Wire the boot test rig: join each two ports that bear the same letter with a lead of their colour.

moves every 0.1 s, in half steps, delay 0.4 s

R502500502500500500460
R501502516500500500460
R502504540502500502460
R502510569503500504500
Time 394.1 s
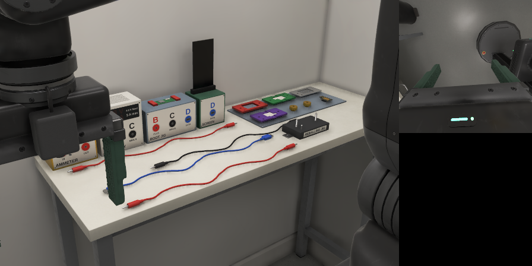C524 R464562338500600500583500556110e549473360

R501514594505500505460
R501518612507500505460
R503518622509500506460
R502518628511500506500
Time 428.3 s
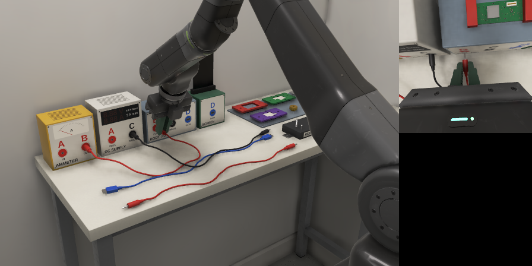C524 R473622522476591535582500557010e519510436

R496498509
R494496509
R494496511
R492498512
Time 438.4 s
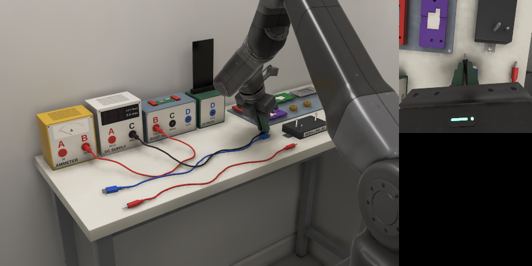C524 R546628540531590530570500429000e540516454

R504510497498500500520
R504510497498500500540
R504510497498500500540
R505510495500500498540
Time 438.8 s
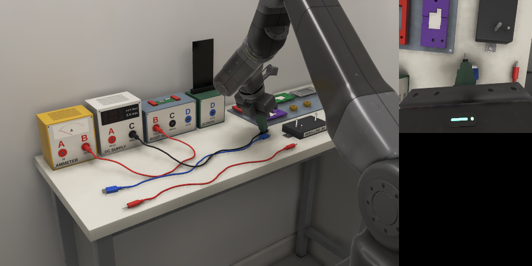C524 R546629540530590530570500429000e540516454

R503502495500500498532
hold
R500500498
R500496500
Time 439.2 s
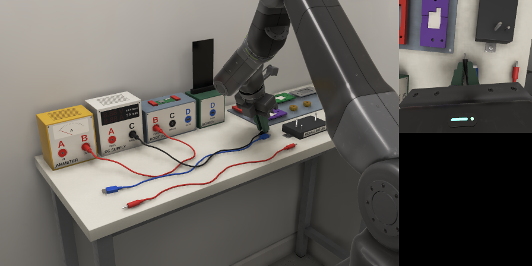C524 R546629540530591530570500429018e540516454

R500486500
R500476498
R500468498
R500468498500500502472
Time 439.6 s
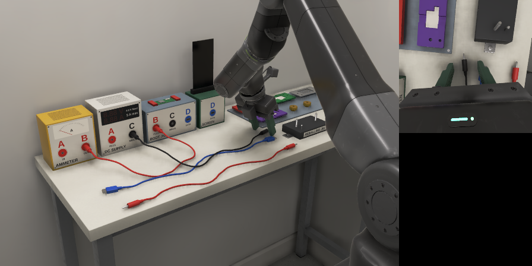C524 R547630540531590529570499429050e540517454

R500476498
R502484498
hold
R500496498
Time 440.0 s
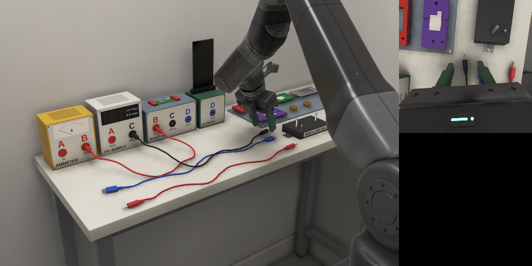C524 R546626540531590530570499429050e540514453

hold
hold
hold
hold
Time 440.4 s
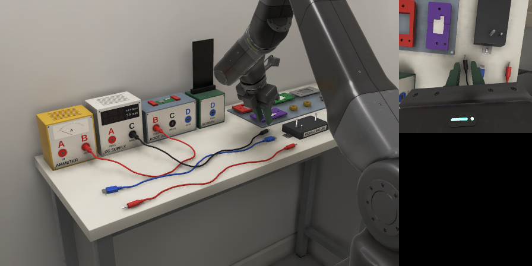C524 R547622540530591530570500429022e541512451

R500518498
R500538500
R500542500502500498500
R502532498
R500516498
hold
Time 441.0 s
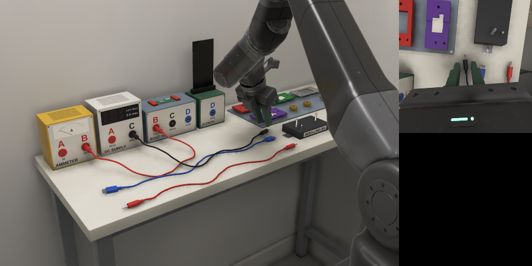C524 R546625540530591530570500429022e541513452

hold
R500498498500500500478
hold
hold
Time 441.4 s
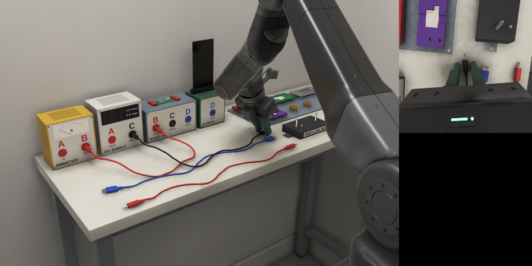C524 R546631540531590530570500429022e540517455

hold
hold
hold
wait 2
R499474494500496502500
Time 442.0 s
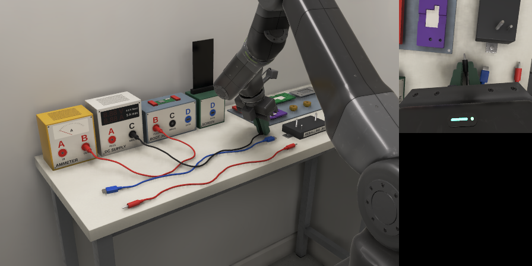C524 R546631540531590530570500429011e540517455

R494448493500490502500
R485426489500478500500
R474414483500466500500
R455416472500456500500
R437430464500448500500
R424456459500446500500
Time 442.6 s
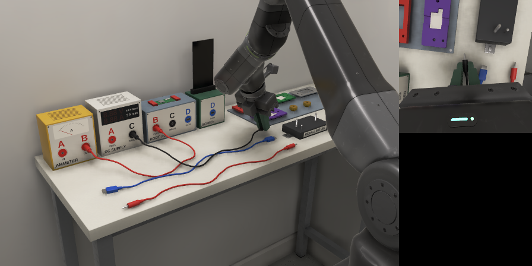C524 R546626540529590531573500432010e541513452

R418478458500446500500
R418494458500446500500
R418504460500446500500
R419514462500446500500
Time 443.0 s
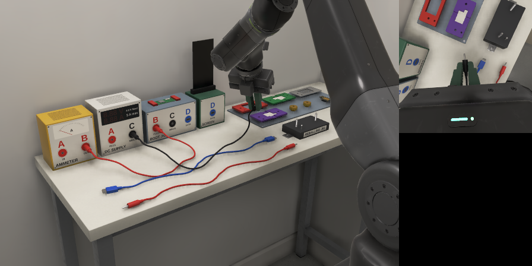C524 R536609534518590539591500459010e542500440

R417524464500446500500
R414538471500446502500
R414550481498448502500
R420550500498454500500
